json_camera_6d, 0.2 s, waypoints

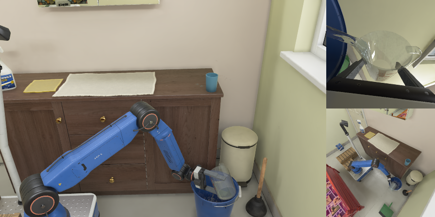R 326 421 1522, 83 19 -53, -16 -83 -54, 114. Camera 1492, -3 -88 -47
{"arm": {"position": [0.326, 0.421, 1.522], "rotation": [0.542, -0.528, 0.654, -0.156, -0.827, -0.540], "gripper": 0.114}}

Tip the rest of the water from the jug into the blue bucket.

{"arm": {"position": [0.325, 0.412, 1.523], "rotation": [0.542, -0.477, 0.692, -0.168, -0.868, -0.466], "gripper": 0.109}}
